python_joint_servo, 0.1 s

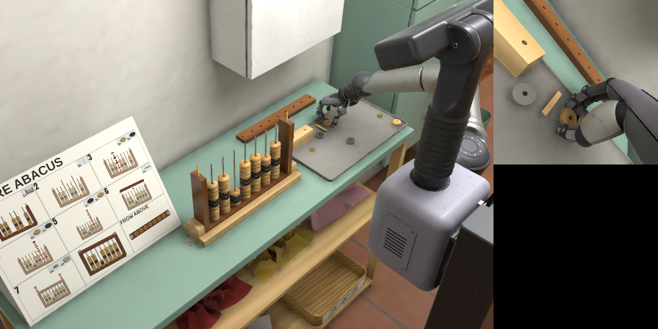R joints 103 64 47 75 -82 -25 11, 571 -394 17, 0 0 -100, 100 0 0, 22, tips 13 22 104, 20 56 105, 6 57 105, -8 34 54. Torso joints 723. Base. Camera -266 753 1086, 54 -52 -66, -69 -72 0
arm.servo_j([1.795, 1.117, 0.817, 1.312, -1.438, -0.431, 0.191])
arm.gripper.move(0.022)
arm.move_thumb(0.013, 0.022, 0.104)
arm.move_index(0.020, 0.056, 0.105)
arm.move_middle(0.006, 0.057, 0.105)
arm.move_ring(-0.008, 0.034, 0.054)
torso.move(0.723)
base.move(0.000, 0.000, 0.000)

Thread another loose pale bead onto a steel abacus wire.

arm.servo_j([1.820, 1.126, 0.816, 1.325, -1.446, -0.451, 0.195])
arm.gripper.move(0.007)
arm.move_thumb(0.013, 0.026, 0.104)
arm.move_index(0.020, 0.053, 0.105)
arm.move_middle(0.006, 0.055, 0.105)
arm.move_ring(-0.008, 0.034, 0.052)
